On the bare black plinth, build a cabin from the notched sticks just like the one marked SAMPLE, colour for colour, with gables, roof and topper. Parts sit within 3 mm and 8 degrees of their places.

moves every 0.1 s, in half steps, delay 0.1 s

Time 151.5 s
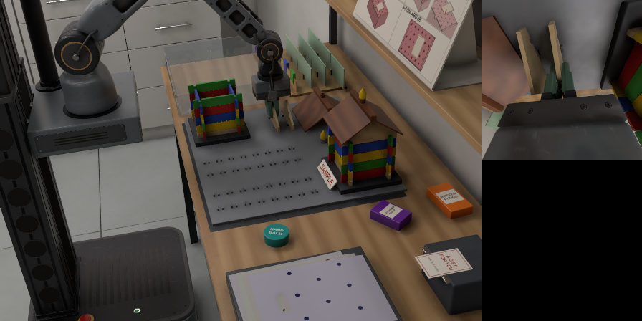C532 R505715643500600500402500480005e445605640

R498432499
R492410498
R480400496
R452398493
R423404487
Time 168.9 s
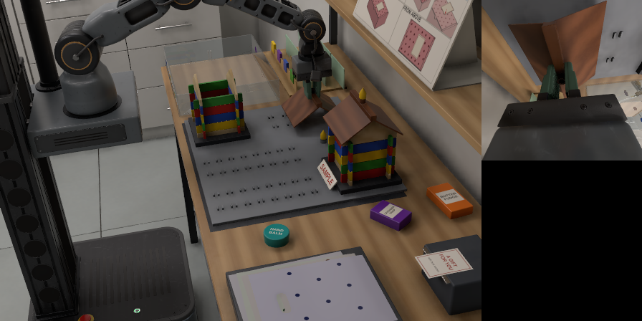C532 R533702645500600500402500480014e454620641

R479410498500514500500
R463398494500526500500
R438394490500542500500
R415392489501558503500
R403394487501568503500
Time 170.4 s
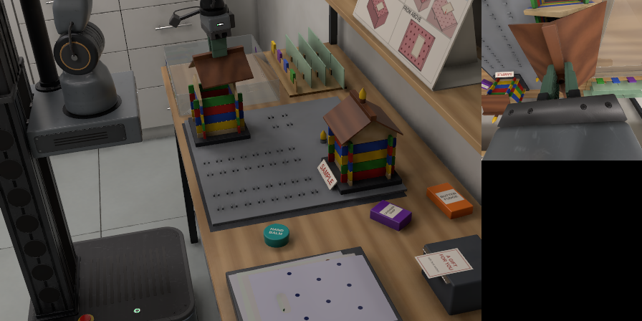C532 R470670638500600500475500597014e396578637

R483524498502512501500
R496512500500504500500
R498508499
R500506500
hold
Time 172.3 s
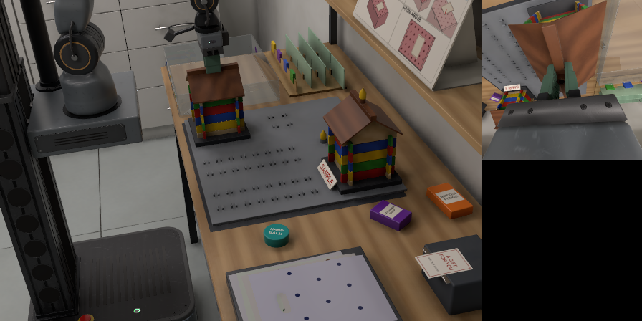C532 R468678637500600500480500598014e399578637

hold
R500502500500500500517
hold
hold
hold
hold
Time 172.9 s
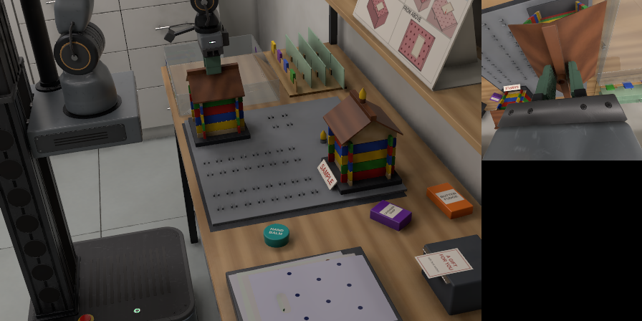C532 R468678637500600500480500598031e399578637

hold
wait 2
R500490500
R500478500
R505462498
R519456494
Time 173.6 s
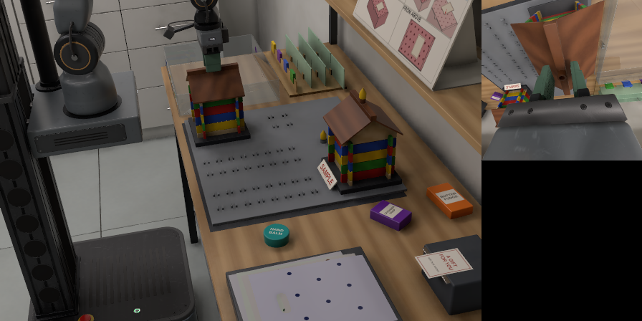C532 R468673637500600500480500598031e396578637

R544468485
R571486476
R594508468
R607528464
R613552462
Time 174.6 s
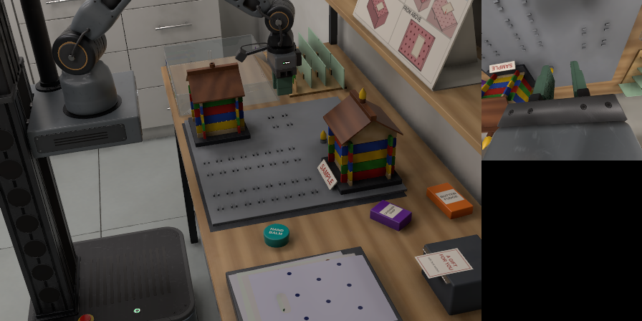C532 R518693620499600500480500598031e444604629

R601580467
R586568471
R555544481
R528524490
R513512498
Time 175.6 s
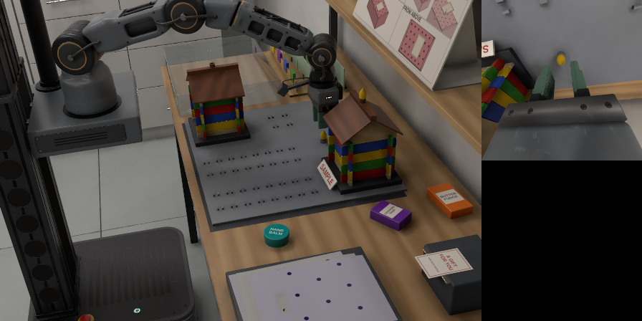C532 R537709613500600500480500598031e458631625

hold
hold
R500510500
R501520498
R501530498
R501534498
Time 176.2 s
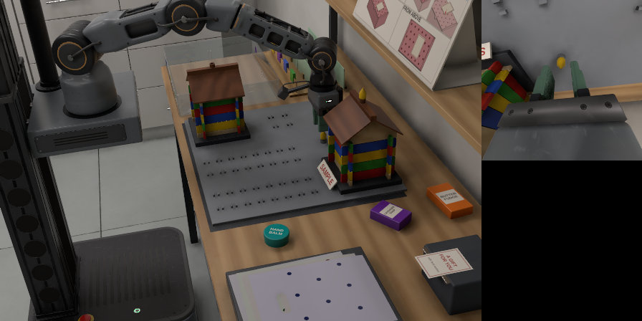C532 R537713613500600500480500598031e459633625

R500534500
R500528500500500500469
R500518500
hold
R500502500
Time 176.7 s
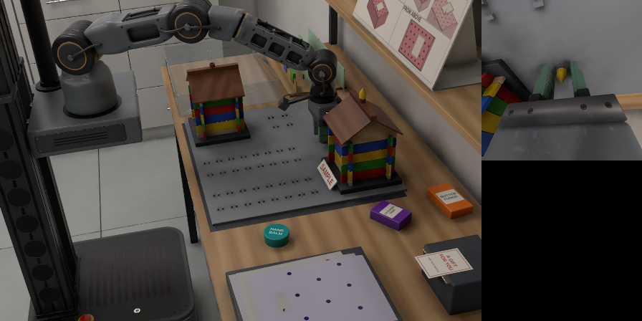C532 R537720613500600500480500598028e460637625

hold
hold
hold
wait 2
R500494500
R500482500
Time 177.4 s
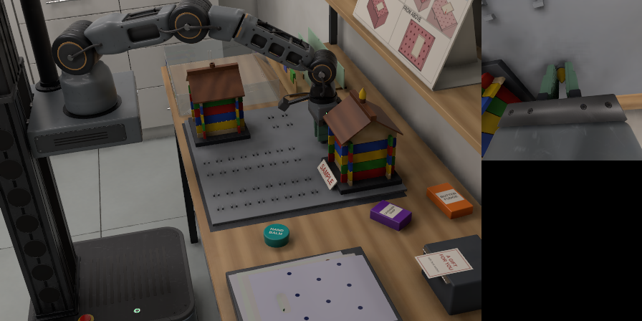C532 R537719613500600500480500598015e460637625

R497458501
R489432503
R467410512
R440398520
R412392530
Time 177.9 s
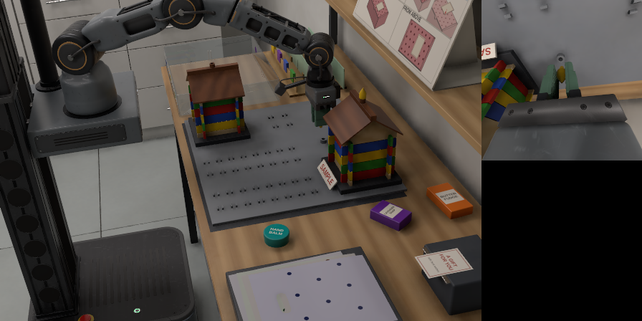C532 R532703615500600500480500598015e452617627

R393394536
R382394540
R379396540
R380410539
R380426539
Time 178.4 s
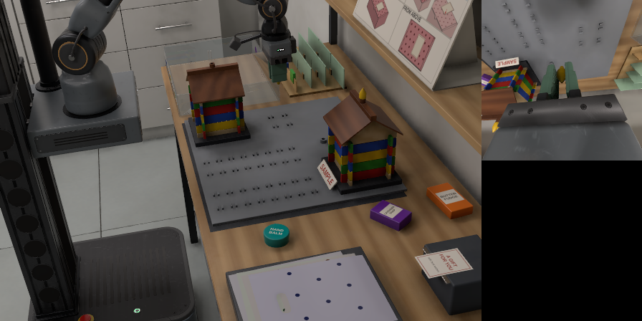C532 R503675625501600500480501598015e423587633

R381454541
R384478540
R395494535
R413500529
R441502521
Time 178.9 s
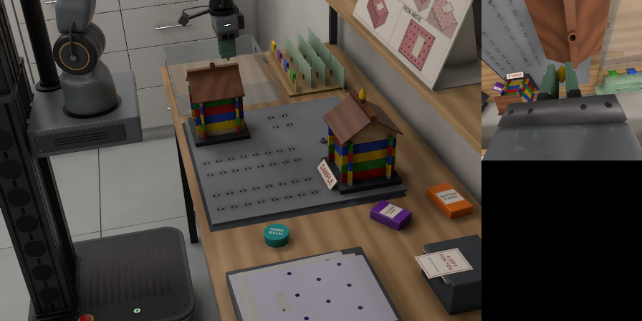C532 R474666635501600500480501598015e396577637

R469504511
R489506503
R497506501
R500506500
hold
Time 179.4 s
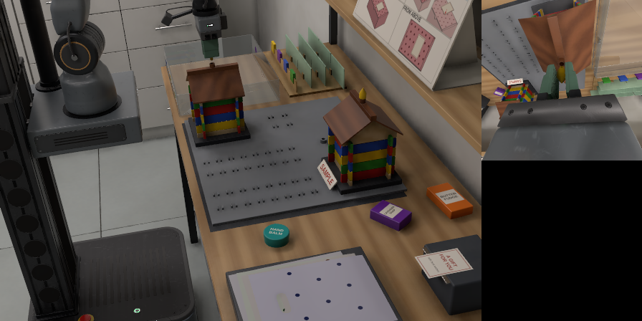C532 R467667637500600500480500598015e393577637

hold
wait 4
R500504500
R500506500
R500508500
R500508500
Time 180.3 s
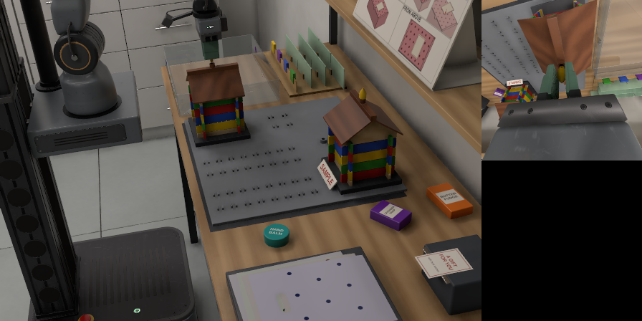C532 R468668637500600500480500598015e393577637

R500510500
R500510500
R500510500
R500508500
R500508500
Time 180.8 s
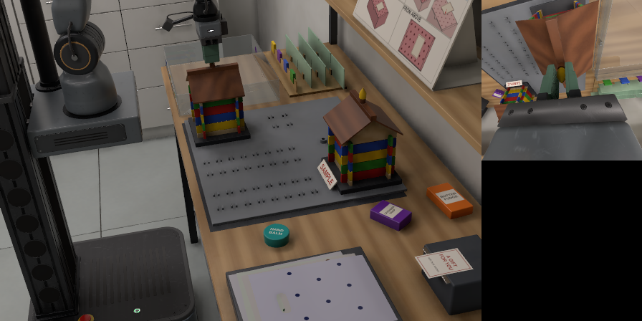C532 R467671637500600500480500598015e395577637

R500506500
hold
hold
R500502500500500500517
hold
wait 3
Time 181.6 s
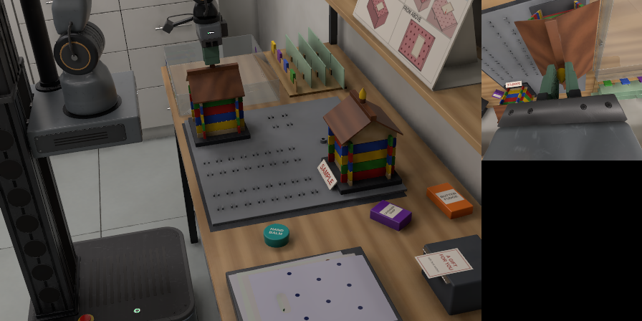C532 R468672637500600500480500598022e395577637

hold
hold
hold
R500496500
R500488500500500500528
R500470500
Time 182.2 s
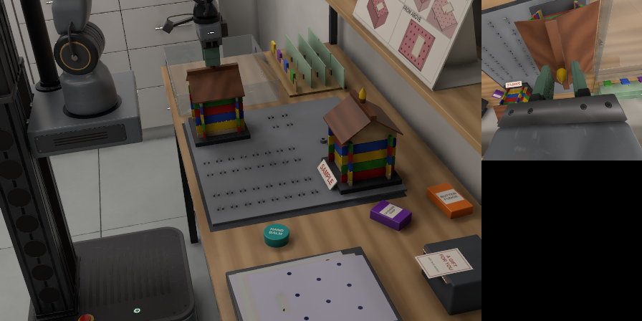C532 R467671637500600500480500598032e394577637

R496452498
R486444497
R470446493
R439462486
R411478480
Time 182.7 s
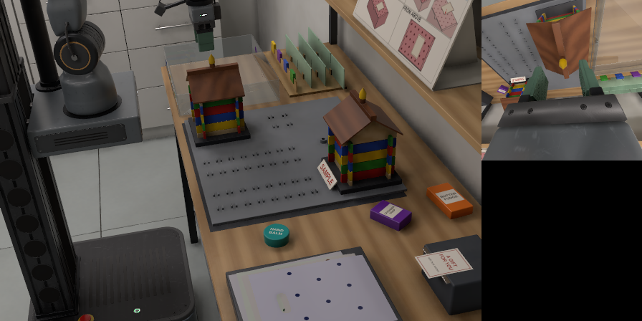C532 R460658636500600500480500598060e381577637

R401490477
R411498480
R439502486
R467502494
R488502498
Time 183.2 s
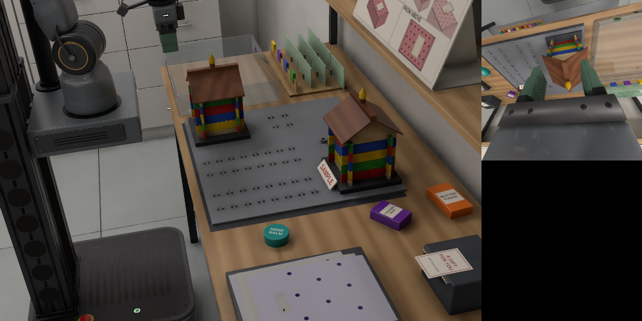C532 R441657632500600500480500598060e361580639

hold
hold
hold
hold
hold
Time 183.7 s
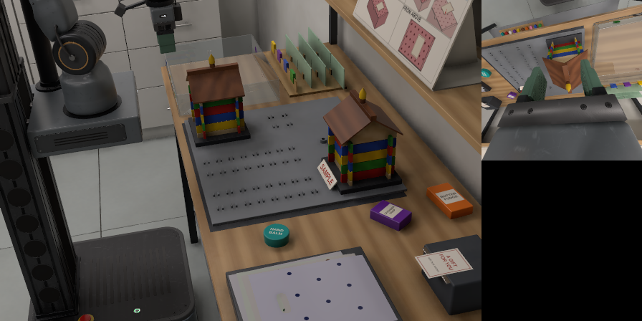C532 R441657632500600500480500598060e360580639

hold
hold
hold
hold
hold
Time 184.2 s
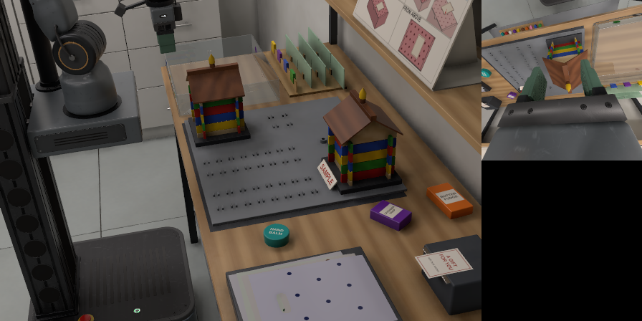C532 R441657632500600500480500598060e360580639

done
